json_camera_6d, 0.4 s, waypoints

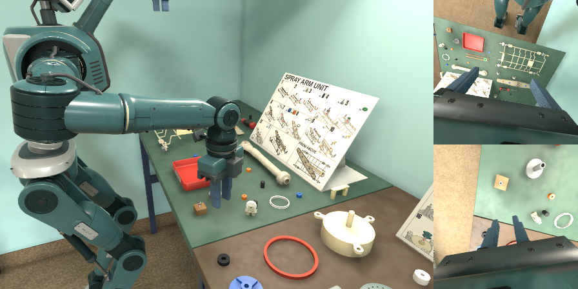R 11 126 650, 1 91 42, 61 -34 72, 29. L -178 -435 878, -1 90 43, -40 -40 83, 110. Base. Camera 466, 0 -91 -42
{"right": {"position": [0.011, 0.126, 0.650], "rotation": [-0.796, -0.248, 0.552, 0.605, -0.336, 0.722], "gripper": 0.029}, "left": {"position": [-0.178, -0.435, 0.878], "rotation": [-0.917, 0.163, -0.365, -0.399, -0.400, 0.825], "gripper": 0.110}, "base": [0.000, 0.000, 0.000]}

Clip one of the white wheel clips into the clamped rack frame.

{"right": {"position": [0.056, 0.123, 0.677], "rotation": [-0.824, -0.229, 0.518, 0.566, -0.344, 0.749], "gripper": 0.029}, "left": {"position": [-0.177, -0.435, 0.878], "rotation": [-0.917, 0.162, -0.365, -0.399, -0.400, 0.825], "gripper": 0.110}, "base": [0.000, 0.000, 0.000]}
